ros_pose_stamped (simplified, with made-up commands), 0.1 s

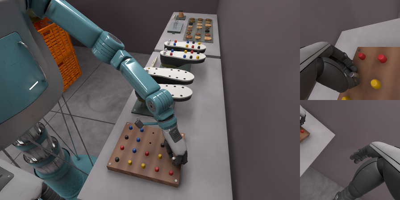R 407 -197 240, 0 0 -100, 100 0 0, 96, tips 15 -12 123, 21 106 124, 4 106 125. L 595 94 15, 0 0 -100, -84 54 0, 9, tips 15 -35 124, 24 -59 125, 6 -59 125. Base. Camera 627 -218 586, -26 68 -68, 94 34 -1
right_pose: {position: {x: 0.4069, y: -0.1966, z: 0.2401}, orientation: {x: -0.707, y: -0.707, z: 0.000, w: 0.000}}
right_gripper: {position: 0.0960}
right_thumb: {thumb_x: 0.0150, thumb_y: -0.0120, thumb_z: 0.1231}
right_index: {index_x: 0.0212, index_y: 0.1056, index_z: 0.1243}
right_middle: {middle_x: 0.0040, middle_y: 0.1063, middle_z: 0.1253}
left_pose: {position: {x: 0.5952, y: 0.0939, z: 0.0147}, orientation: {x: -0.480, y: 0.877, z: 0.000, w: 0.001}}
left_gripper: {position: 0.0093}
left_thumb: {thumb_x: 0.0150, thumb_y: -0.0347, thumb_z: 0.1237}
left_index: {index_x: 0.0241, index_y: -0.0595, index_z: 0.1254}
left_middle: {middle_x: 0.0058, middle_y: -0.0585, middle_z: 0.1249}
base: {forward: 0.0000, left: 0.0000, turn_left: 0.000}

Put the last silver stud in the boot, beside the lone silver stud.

right_pose: {position: {x: 0.4070, y: -0.1965, z: 0.2401}, orientation: {x: -0.707, y: -0.707, z: 0.000, w: 0.000}}
left_pose: {position: {x: 0.5946, y: 0.0944, z: 0.0187}, orientation: {x: -0.480, y: 0.877, z: 0.001, w: 0.001}}
left_gripper: {position: 0.0000}
left_thumb: {thumb_x: 0.0161, thumb_y: -0.0462, thumb_z: 0.1199}
left_index: {index_x: 0.0229, index_y: -0.0525, index_z: 0.1233}
left_middle: {middle_x: 0.0056, middle_y: -0.0532, middle_z: 0.1227}
